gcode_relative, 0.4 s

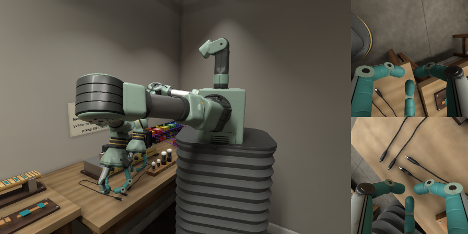R 410 89 73, 2 34 -94, -6 -94 -34, 20, tips 0 -18 133, 15 9 132, -15 9 133. L 367 343 121, 2 34 -94, 6 94 34, 20, tips 0 18 132, 16 -9 132, -16 -9 132. Base. Camera 22 848 482, 23 -96 -17, -97 -24 1

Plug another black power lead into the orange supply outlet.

T1 G91 G1 X1.4 Y24.7 Z-43.7 A0.3 B-0.1 C1.5 S20.4
T2 G91 G1 X0.0 Y0.0 Z0.0 A0.0 B0.0 C0.0 S20.6
